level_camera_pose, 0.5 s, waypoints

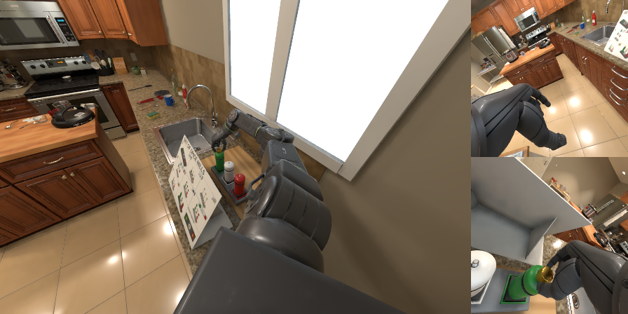R -86 526 644, -1 100 0, -99 -1 -10, 17, tips 13 19 104, 13 60 105, 6 36 62, -8 34 55, -18 33 50. L -485 368 -240, 18 97 18, 71 0 -71, 37, tips 12 -5 104, 13 -73 106, 5 -37 62, -9 -34 55, -18 -33 50. Base. Head -65 42. Camera 1621, 0 67 75, 100 0 0
R478631411499600500401499490017t500500500i500500500m500500500r500500500l500500500 L379592190518597518571500429037t500500500i500500500m500500500r500500500l500500500 B500500500 E500500

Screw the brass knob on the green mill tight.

R479631410500600500401500488017r500500501 Lt500501500i500499500m499501500
